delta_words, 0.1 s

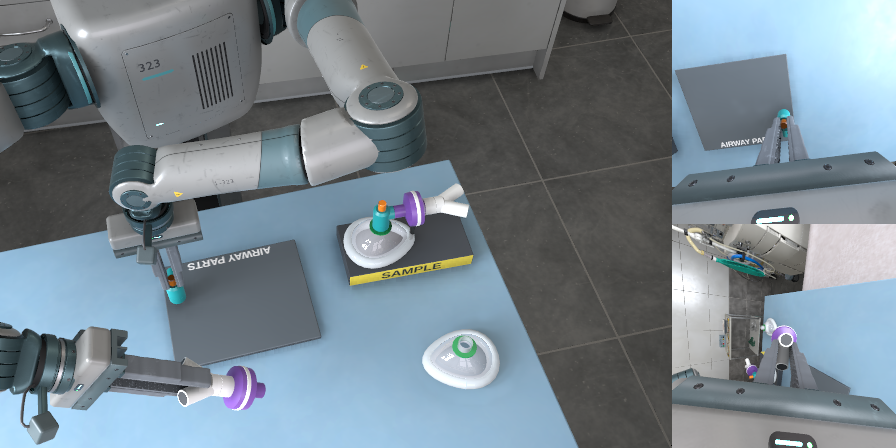R -184 933 405, 81 58 13, -57 82 -9, 21. L -268 1066 642, -1 100 -1, -96 -1 -26, 12. Camera 1145, 0 82 58, 100 0 0

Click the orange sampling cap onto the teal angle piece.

R right 0 close 21 L right 1 down 4 close 12
